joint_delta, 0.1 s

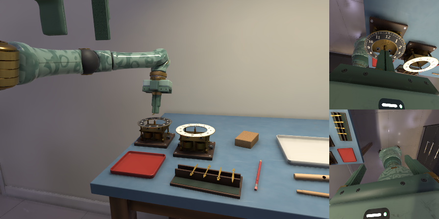R joints 141 3 -92 80 -91 120 -143, 410 43 382, 0 0 -100, 0 -100 0, 110. L joints 88 81 -77 52 149 -127 96, 392 639 122, -7 -34 -94, 98 -21 0, 1. Torso joints 259. Camera 539 -232 352, -12 96 -25, 99 12 -4

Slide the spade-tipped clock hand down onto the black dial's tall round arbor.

L494494500489496508488501
